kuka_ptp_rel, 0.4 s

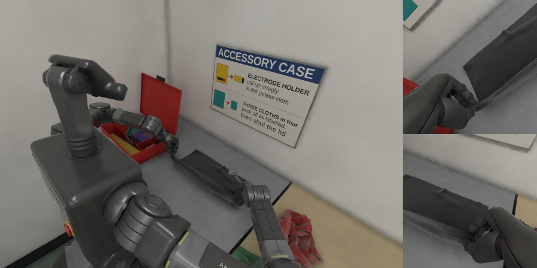R joints 51 76 -59 121 72 -45 50, 424 -242 898, -9 44 -89, 100 8 -6, 0, tips 16 45 122, 22 56 125, 4 54 124, -13 51 122, -28 53 110. L joints 74 52 -79 128 46 -83 72, 422 161 896, -7 1 -100, -100 6 7, 0, tips 15 -48 121, 21 -57 125, 4 -56 124, -13 -53 122, -27 -55 109. Torso joints 275. Base. Camera -92 -469 1559, 64 54 -55, 67 -74 5

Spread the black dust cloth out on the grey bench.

R: PTP_REL {A1 9.38, A2 -10.61, A3 -0.99, A4 -13.47, A5 7.68, A6 -15.63, A7 -6.44}
L: PTP_REL {A1 4.80, A2 -6.10, A3 0.79, A4 -15.56, A5 12.91, A6 -0.48, A7 -9.95}
